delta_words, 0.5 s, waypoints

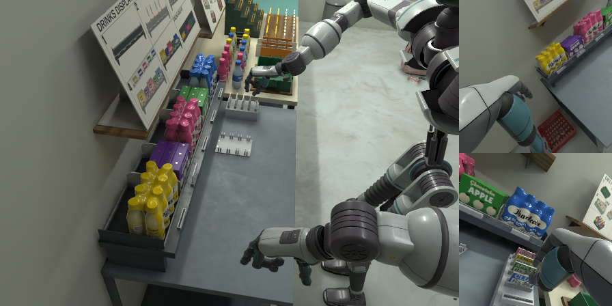R 156 948 1524, -33 94 5, -89 -32 33, 5, tips 21 40 153, 24 76 155, 9 55 93. L 140 732 431, 0 100 -1, 95 0 -31, 85, tips 21 14 152, 22 -130 152, 9 -54 93. Base. Camera 1089, 3 67 74, 100 -5 0

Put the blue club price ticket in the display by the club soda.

R down 37 near 2 open 1t500499500i500500500m500500500 L open 1t501500500m500500499 B500500500
